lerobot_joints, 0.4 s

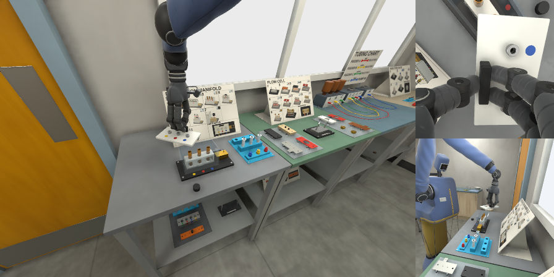R joints 145 5 -129 104 -43 49 32, 664 94 1085, -6 2 -100, -93 37 6, 6, tips 0 -15 175, 15 13 178, -15 14 178. Torso joints 543. Base. Head -1 34. Camera 144 -4 1377, 82 -2 -57, -2 -100 0
{"j1.pos": 145.0, "j2.pos": 5.3, "j3.pos": -128.7, "j4.pos": 103.8, "j5.pos": -43.4, "j6.pos": 49.2, "j7.pos": 31.5, "grip.pos": 4, "thumb_x.pos": 0.0, "thumb_y.pos": -15.4, "thumb_z.pos": 175.5, "index_x.pos": 15.2, "index_y.pos": 13.4, "index_z.pos": 177.6, "middle_x.pos": -15.2, "middle_y.pos": 13.6, "middle_z.pos": 177.6, "t1.pos": 543.1, "forward.pos": 0.0, "left.pos": 0.0, "turn_left.pos": 0.0, "pan.pos": -1.3, "tilt.pos": 34.3}

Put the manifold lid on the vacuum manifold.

{"j1.pos": 145.1, "j2.pos": 8.1, "j3.pos": -128.7, "j4.pos": 106.4, "j5.pos": -46.6, "j6.pos": 49.0, "j7.pos": 6.0, "grip.pos": 0, "thumb_x.pos": 0.0, "thumb_y.pos": 10.5, "thumb_z.pos": 162.3, "index_x.pos": 15.2, "index_y.pos": -7.6, "index_z.pos": 167.7, "middle_x.pos": -15.2, "middle_y.pos": -6.5, "middle_z.pos": 168.7, "t1.pos": 541.5, "forward.pos": 0.0, "left.pos": 0.1, "turn_left.pos": 0.0, "pan.pos": -1.2, "tilt.pos": 34.3}
